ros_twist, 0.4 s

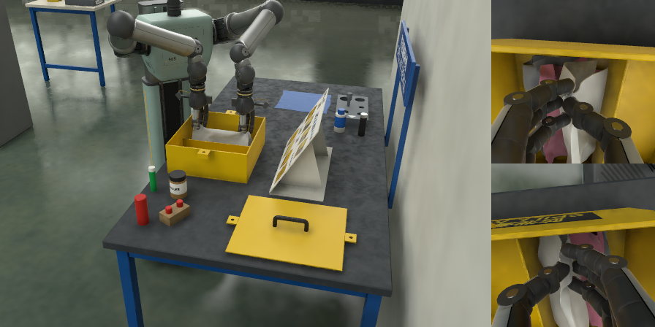R 425 -68 105, -1 -1 -100, -72 69 0, 1, tips 0 -13 143, 23 -4 145, 0 6 146, -23 -2 145. L 561 71 105, 1 0 -100, 72 -70 1, 0, tips 0 -3 142, 23 -8 146, 0 -19 146, -23 -8 145. Base. Camera 2034 -773 912, -75 44 -49, 50 87 1

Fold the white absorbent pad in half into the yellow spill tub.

right_twist: {linear: {x: -0.035, y: 0.033, z: -0.047}, angular: {x: 0.00, y: 0.00, z: 0.03}}
right_gripper: {position: 0.000}
right_thumb: {thumb_x: 0.000, thumb_y: 0.000, thumb_z: 0.000}
right_index: {index_x: 0.000, index_y: 0.000, index_z: 0.000}
right_middle: {middle_x: 0.000, middle_y: 0.000, middle_z: 0.000}
right_ring: {ring_x: 0.000, ring_y: 0.000, ring_z: 0.000}
left_twist: {linear: {x: -0.039, y: 0.036, z: -0.046}, angular: {x: 0.00, y: 0.00, z: 0.04}}
left_gripper: {position: 0.000}
left_thumb: {thumb_x: 0.000, thumb_y: 0.000, thumb_z: 0.000}
left_index: {index_x: 0.000, index_y: 0.000, index_z: 0.000}
left_middle: {middle_x: 0.000, middle_y: 0.000, middle_z: 0.000}
left_ring: {ring_x: 0.000, ring_y: 0.000, ring_z: 0.000}
cmd_vel: {linear: {x: 0.000, y: 0.000}, angular: {z: 0.000}}
